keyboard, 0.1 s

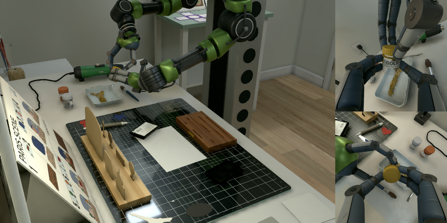R -191 515 1311, -33 77 -54, -93 -17 32, 27, tips 0 -23 144, 12 23 146, -12 22 146. L -198 543 1287, -83 9 55, 47 64 61, 29, tips 0 23 144, 12 -22 146, -12 -23 146. Base. Camera 634, 0 47 88, 100 0 0

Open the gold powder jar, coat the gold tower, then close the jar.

R> k1 e4 l3 x15 L> x15
